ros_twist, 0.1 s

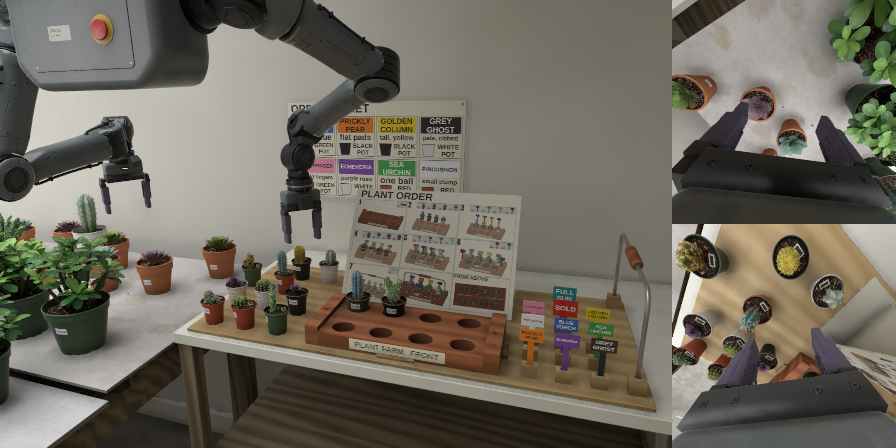R 387 -168 166, -5 -4 -100, 73 -68 -1, 72. L 291 313 242, 0 0 -100, -82 58 0, 94. Base. Camera -794 -740 567, 89 36 -27, 37 -93 -3

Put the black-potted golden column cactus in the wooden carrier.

right_twist: {linear: {x: 0.190, y: 0.115, z: -0.001}, angular: {x: 0.12, y: -0.11, z: 0.18}}
right_gripper: {position: 0.072}
left_twist: {linear: {x: 0.000, y: 0.000, z: 0.000}, angular: {x: 0.00, y: 0.00, z: 0.00}}
left_gripper: {position: 0.094}
cmd_vel: {linear: {x: 0.000, y: 0.000}, angular: {z: 0.00}}
